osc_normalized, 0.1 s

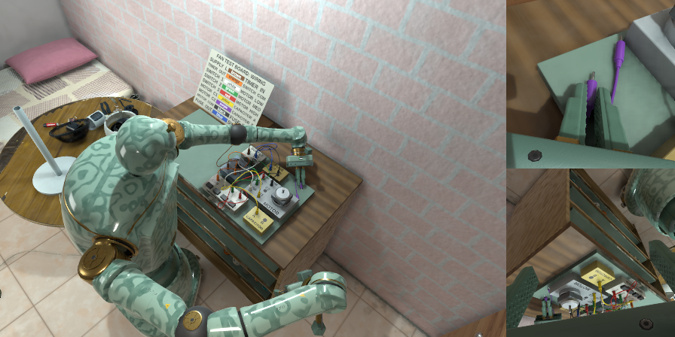R 595 -181 1061, -18 34 -92, -89 -46 0, 110. L 619 368 833, 22 -79 -57, -97 -26 -1, 10. Base. Camera 455 -513 1948, -4 64 -77, 99 15 7

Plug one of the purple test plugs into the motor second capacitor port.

[0.000, 0.000, 0.000, 0.000, 0.000, 0.000, -1.00, 0.000, 0.000, 0.000, 0.000, 0.000, 0.000, 1.00, 0.000, 0.000, 0.000]
